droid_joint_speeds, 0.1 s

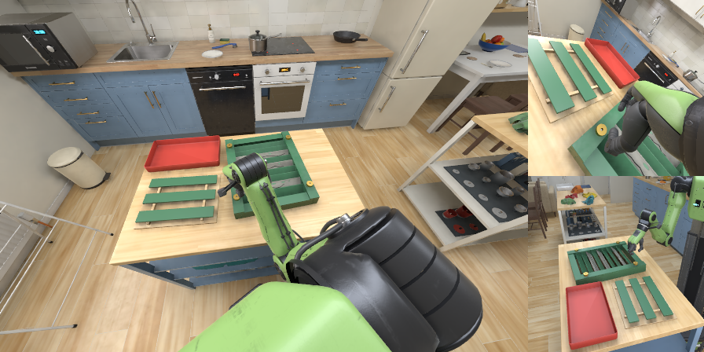R joints 11 1 131 -105 1, 466 -161 126, 0 0 -100, 100 -2 0, 23, tips 17 20 107, 17 73 107, 6 44 74, -10 40 66. Torso joints 752. Base. Head -35 52. Camera 112 -43 650, 51 -35 -79, -57 -82 0

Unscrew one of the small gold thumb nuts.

[-0.13, 0.02, -0.06, 0.19, 0.01, 0.75, 0.000, 0.000, 0.000, 0.000, 0.000, 0.000, 0.000, 0.000, 0.000, 0.000, 0.000, 0.000, -0.001, 0.000, 0.000, 0.00, 0.00, 0.00]
